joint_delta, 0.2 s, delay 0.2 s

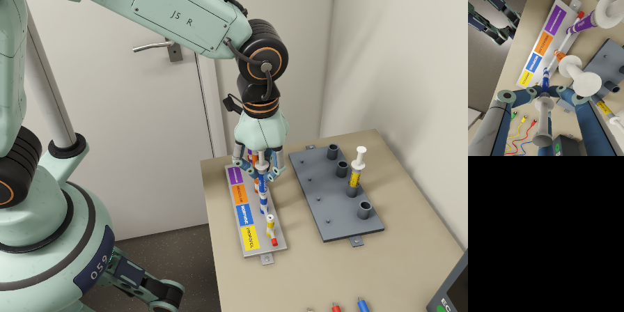R joints -21 13 106 -5 53 0, 409 155 140, 0 -2 -100, 91 41 -1, 11, tips 0 -15 146, 11 6 146, -11 6 146. Torso joints 255. Base. Camera 517 -303 650, -24 67 -70, 96 25 -9

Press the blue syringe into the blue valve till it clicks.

R501516507499477501489t500515492i481489487m518489488
